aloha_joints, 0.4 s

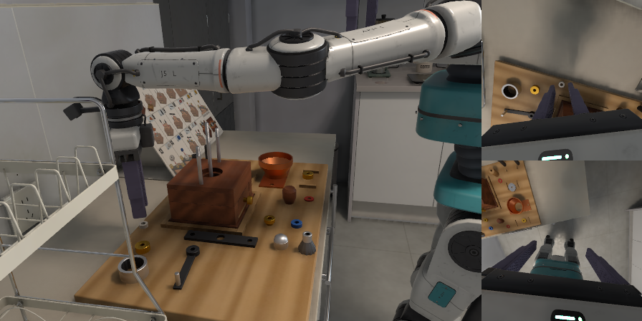R joints 128 13 -84 99 -51 97 -89, 305 7 347, 0 0 -100, 0 -100 0, 128. L joints 75 57 -67 39 77 -90 -153, 509 604 69, 0 -1 -100, 72 -70 1, 34. Torso joints 394. Base. Camera -36 998 415, 56 -74 -38, -81 -58 -5
[1.317, 0.989, -1.175, 0.686, 1.349, -1.579, -2.675, 0.26, 2.227, 0.222, -1.470, 1.726, -0.895, 1.689, -1.562, 1.00, 0.394, 0.000, 0.000, 0.000]

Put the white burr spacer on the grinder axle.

[1.306, 0.991, -1.175, 0.694, 1.347, -1.567, -2.668, 0.26, 2.227, 0.222, -1.470, 1.725, -0.895, 1.690, -1.562, 1.00, 0.394, 0.000, 0.000, 0.000]
